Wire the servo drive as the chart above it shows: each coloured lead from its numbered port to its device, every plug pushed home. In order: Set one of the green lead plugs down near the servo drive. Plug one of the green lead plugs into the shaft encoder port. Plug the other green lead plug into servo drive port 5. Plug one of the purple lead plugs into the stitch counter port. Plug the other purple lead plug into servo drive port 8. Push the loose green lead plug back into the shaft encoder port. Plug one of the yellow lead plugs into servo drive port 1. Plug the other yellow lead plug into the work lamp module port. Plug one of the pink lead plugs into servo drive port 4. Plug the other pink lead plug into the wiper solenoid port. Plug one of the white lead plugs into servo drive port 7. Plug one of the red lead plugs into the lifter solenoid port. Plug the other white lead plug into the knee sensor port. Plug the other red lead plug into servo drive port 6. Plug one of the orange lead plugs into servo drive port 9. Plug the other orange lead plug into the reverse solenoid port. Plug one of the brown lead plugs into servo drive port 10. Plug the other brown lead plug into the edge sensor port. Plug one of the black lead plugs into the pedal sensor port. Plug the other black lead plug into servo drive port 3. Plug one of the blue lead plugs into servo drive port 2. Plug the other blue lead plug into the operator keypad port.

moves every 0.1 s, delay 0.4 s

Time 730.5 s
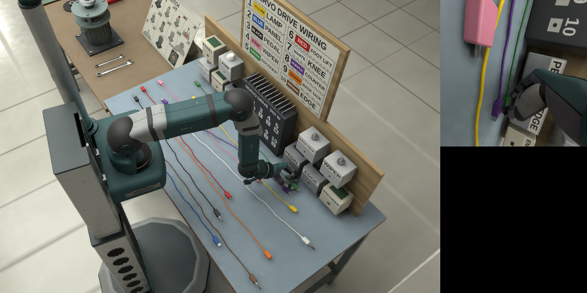C553 R572834452570557457549505587014t515526624i515567625m506544574e511712446

R500503500
R500504500
R499504500t502500501
R500500500
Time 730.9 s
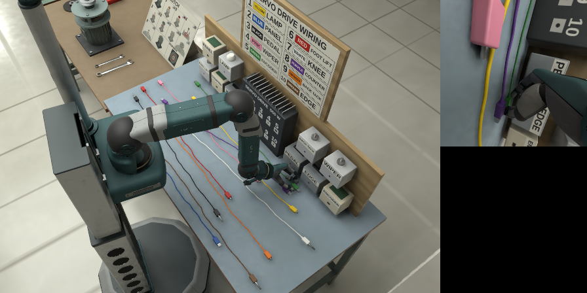C553 R572836452570557457549505587014t514526624i515567625m506544574e511713446

hold
R500500500t503499500
hold
hold
